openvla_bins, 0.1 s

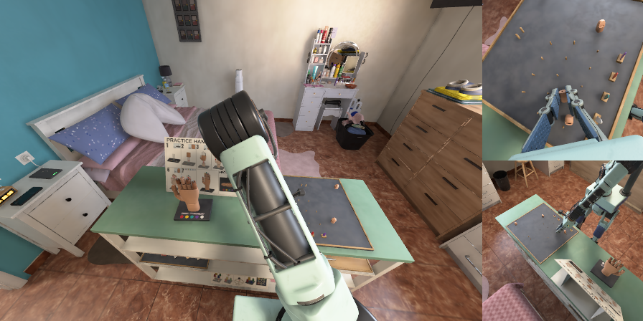R 227 247 771, 38 50 78, 57 54 -63, 17. Base. Camera 1543, 0 -76 -65

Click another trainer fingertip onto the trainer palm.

129 129 128 121 122 136 17 128 128 128
